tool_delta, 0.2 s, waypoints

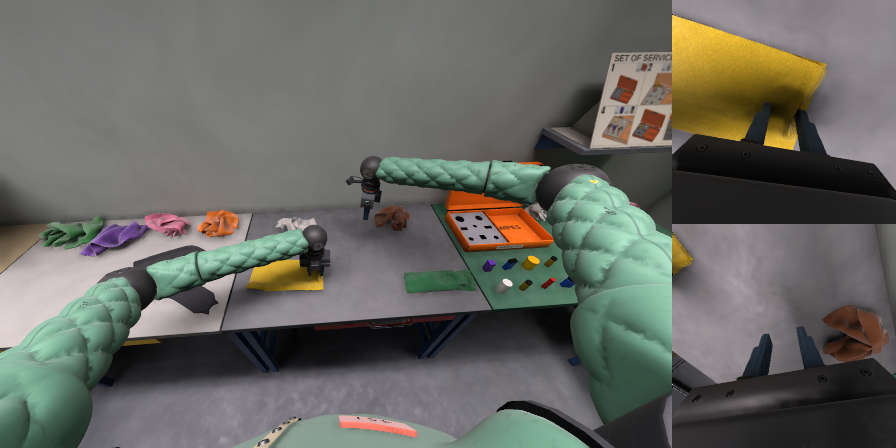R 127 620 693, 0 100 0, 26 0 97, 35. L -81 767 503, -4 100 0, 100 4 5, 36. Base. Head -5 44. Camera 1581, 0 70 71, 100 0 0

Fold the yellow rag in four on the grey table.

R500501500500500500500 L500496504500500500488 B500500500
